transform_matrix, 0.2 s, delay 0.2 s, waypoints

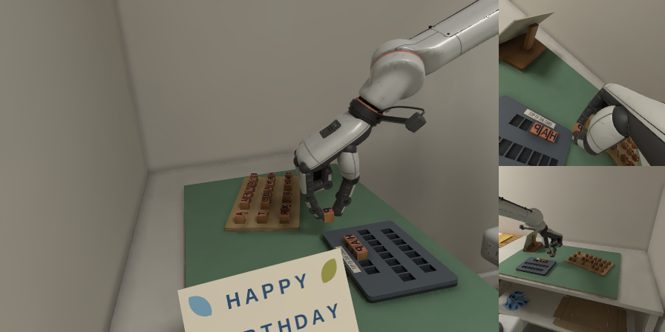R 575 -132 91, -6 -11 -99, 97 -25 -3, 5, tips 21 46 177, 22 82 178, 9 63 90, -14 59 80, -31 59 73. Base. Camera 890 456 431, -25 -91 -34, -95 30 -9
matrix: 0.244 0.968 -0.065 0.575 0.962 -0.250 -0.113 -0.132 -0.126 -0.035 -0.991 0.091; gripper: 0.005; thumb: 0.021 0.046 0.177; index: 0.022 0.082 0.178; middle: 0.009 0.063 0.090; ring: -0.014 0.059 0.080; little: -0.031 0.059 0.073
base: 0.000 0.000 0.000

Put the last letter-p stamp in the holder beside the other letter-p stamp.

matrix: 0.179 0.979 -0.099 0.568 0.972 -0.192 -0.135 -0.076 -0.151 -0.072 -0.986 0.090; gripper: 0.000; thumb: 0.023 0.065 0.171; index: 0.026 0.063 0.171; ring: -0.014 0.060 0.079; little: -0.030 0.059 0.073
